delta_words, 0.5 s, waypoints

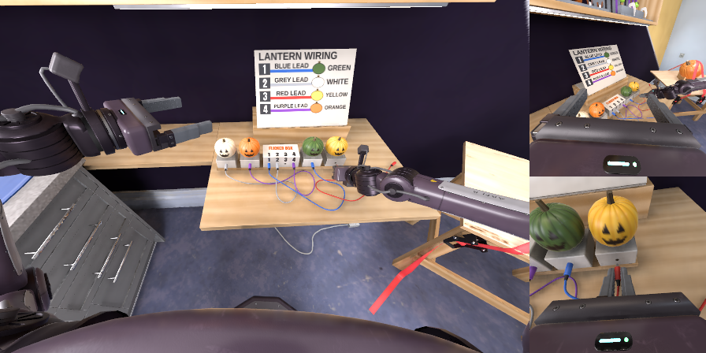R 297 518 483, -1 59 81, 100 0 1, 10. L -152 190 326, 70 19 69, 70 3 -72, 110. Base. Camera 568, 0 76 65, 100 0 0

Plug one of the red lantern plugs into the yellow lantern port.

R right 1 down 1 away 5 close 10 L right 0 tipaway 0 B500500500
